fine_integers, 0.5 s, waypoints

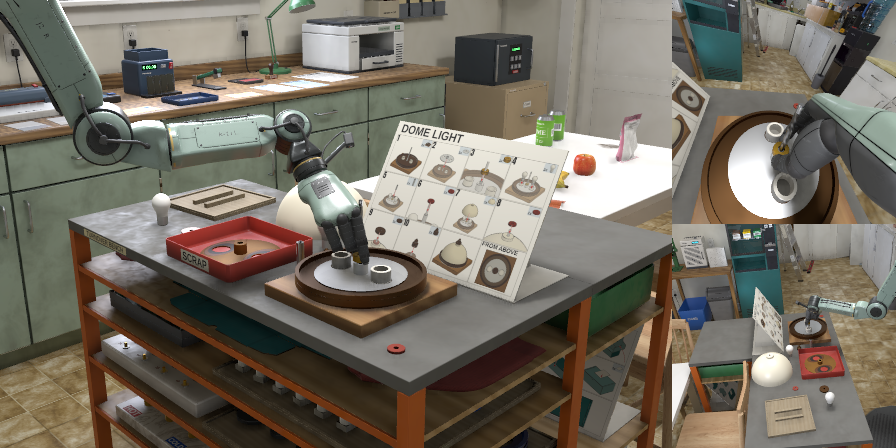R 650 -157 89, 35 -3 -94, -9 -100 0, 11, tips 19 34 149, 21 76 150, 8 54 76, -13 52 67. Base. Camera 148 -1456 606, 32 90 -31, 94 -33 -1
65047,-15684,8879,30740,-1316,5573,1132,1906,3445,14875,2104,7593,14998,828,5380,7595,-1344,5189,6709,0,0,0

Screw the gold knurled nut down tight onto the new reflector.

65054,-15517,8854,28162,-9802,5019,0,2306,4940,14476,2292,6329,14641,827,5383,7586,-1343,5198,6712,7,0,5
